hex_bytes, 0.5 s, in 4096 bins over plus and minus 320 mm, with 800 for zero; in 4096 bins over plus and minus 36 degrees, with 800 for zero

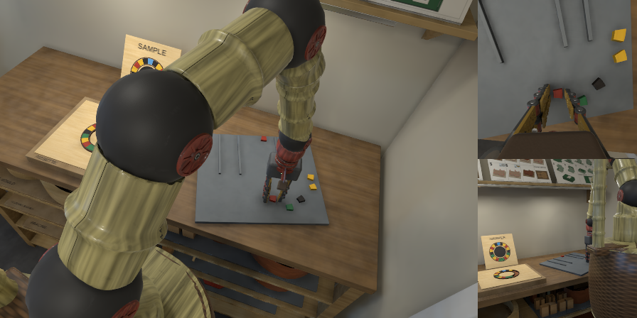R 208 852 573, 0 100 1, 99 0 -14, 32. Base. Camera 1768, 9 76 64, 99 -11 0

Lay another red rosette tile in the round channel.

8028047FE800800800E04800800800
